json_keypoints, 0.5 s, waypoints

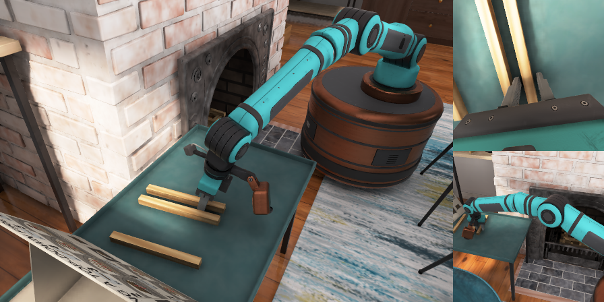R -79 -1118 469, -24 -10 -97, -38 92 0, 33. Base. Camera 344 -1556 1100, -50 62 -60, 76 65 3
{"arm": {"points": [-50.4, -1106.1, 585.0, -68.8, -1142.5, 469.1, -89.1, -1093.7, 469.1]}, "base": [0.0, 0.0, 0.000]}

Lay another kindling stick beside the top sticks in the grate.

{"arm": {"points": [-50.3, -1105.3, 589.5, -73.1, -1131.1, 473.6, -84.6, -1103.5, 473.6]}, "base": [0.1, 0.1, 0.000]}
